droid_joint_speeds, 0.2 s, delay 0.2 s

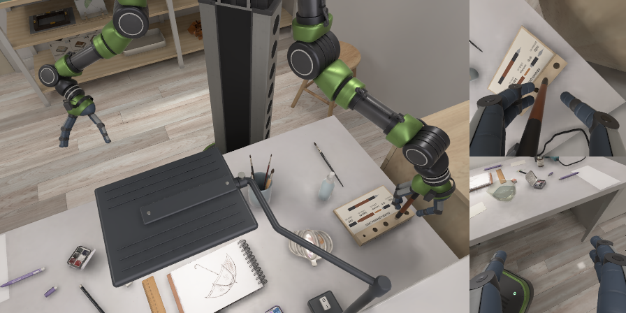R joints 58 1 65 43 -110 -14, 380 -369 94, 66 35 -67, 45 -89 -3, 126, tips 0 -75 146, 12 74 147, -12 74 147. L joints 67 6 76 -10 -47 -160, 256 652 107, 2 -7 -100, 15 99 -6, 40, tips 0 29 145, 12 -28 146, -12 -28 147. Torso joints 796. Base. Camera 829 384 922, -55 -25 -80, -38 93 -3

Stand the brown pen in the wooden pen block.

[0.00, 0.00, 0.01, 0.00, 0.00, 0.00, 0.00, 0.000, 0.000, 0.000, 0.000, 0.000, 0.000, 0.000, 0.000, 0.000, 0.01, -0.01, 0.38, 0.04, -0.37, -0.07, 0.69, 0.000, 0.000, 0.000, 0.000, 0.000, 0.000, 0.000, 0.000, 0.000, 0.000, 0.000, 0.000, 0.00]
